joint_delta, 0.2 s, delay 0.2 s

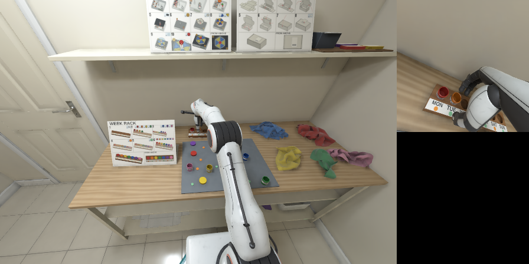R joints -7 49 60 -33 43 23, 887 67 88, 1 0 -100, 97 -25 1, 61, tips 21 26 176, 34 108 178, 9 108 178, -14 58 90, -30 56 82. Torso joints 458. Base. Camera 29 149 736, 77 -7 -63, -9 -100 0

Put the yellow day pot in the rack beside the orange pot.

R485352739401439693501t500499500i500500500m500500500r500500504l500500503
